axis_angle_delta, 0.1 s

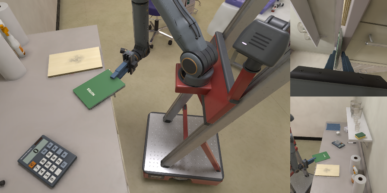R 452 14 4, 42 91 0, 0 0 -100, 25. Camera 221 636 698, 7 -60 -80, -99 -10 -1

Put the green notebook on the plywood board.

position: 0.0 0.1 0.0; gripper: 0.0
